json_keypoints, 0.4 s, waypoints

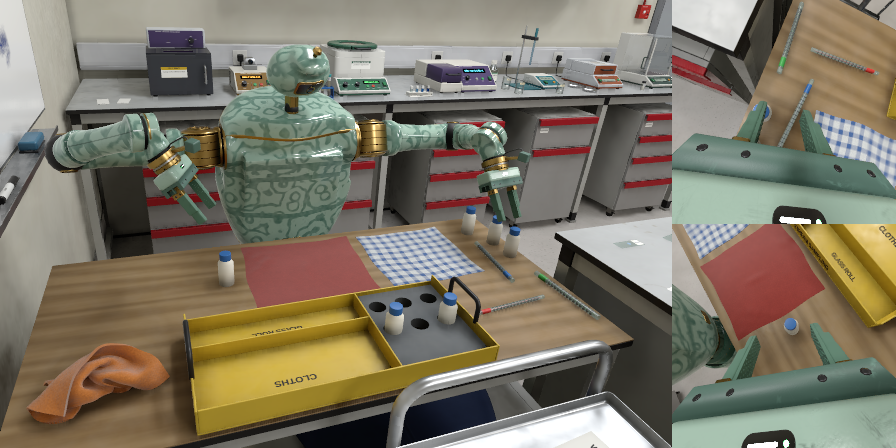R 396 -260 986, 19 54 -82, 94 -35 -1, 71. L 474 506 927, 56 9 -82, 17 -99 1, 47. Base. Camera 1433 -330 1462, -84 31 -44, 32 95 5
{"right": {"points": [372.5, -324.8, 1084.2, 353.1, -244.2, 986.2, 438.5, -275.9, 985.6]}, "left": {"points": [406.0, 495.5, 1025.0, 479.4, 473.3, 926.7, 468.2, 539.5, 926.3]}, "base": [0.0, 0.0, 0.000]}

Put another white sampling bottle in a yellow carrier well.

{"right": {"points": [372.9, -325.1, 1083.6, 353.5, -244.5, 985.6, 438.9, -276.2, 985.0]}, "left": {"points": [394.4, 519.4, 1022.1, 468.1, 498.5, 923.9, 455.7, 564.5, 923.5]}, "base": [-0.1, 0.0, 0.000]}
